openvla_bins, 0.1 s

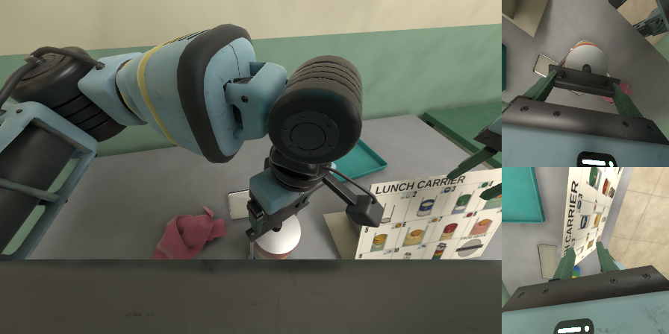R 400 28 301, 0 62 78, 55 65 -52, 40. L 56 80 310, 0 62 78, -85 42 -33, 99. Base. Head 0 52. Camera 572, 0 -62 -78

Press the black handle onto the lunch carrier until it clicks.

128 128 128 128 128 128 92 128 128 128 128 128 128 204 128 128 128 128 128
